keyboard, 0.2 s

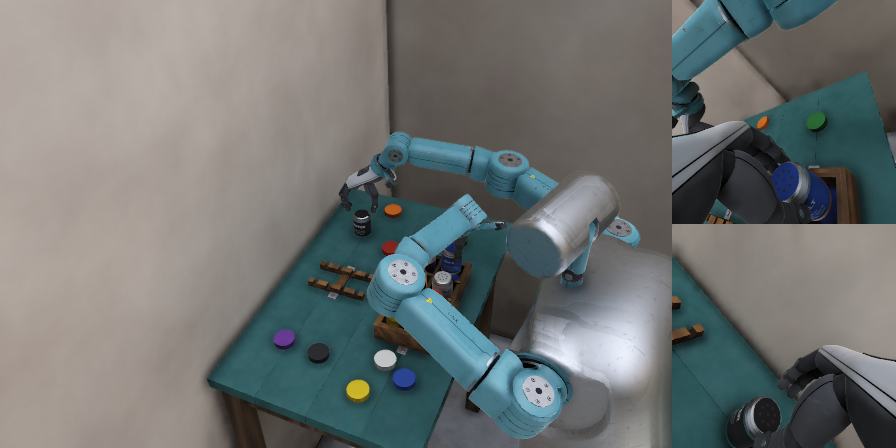R -13 1061 1401, -1 100 0, -96 -1 29, 56, tips 15 11 125, 22 82 125, 4 82 125. L 207 1042 1173, 0 100 0, 22 0 -97, 43, tips 15 -17 124, 21 -76 126, 4 -75 125. Base. Camera 2004, -5 62 78, 100 8 0

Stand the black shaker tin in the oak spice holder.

R> f12 L> a1 f16 l1 x15
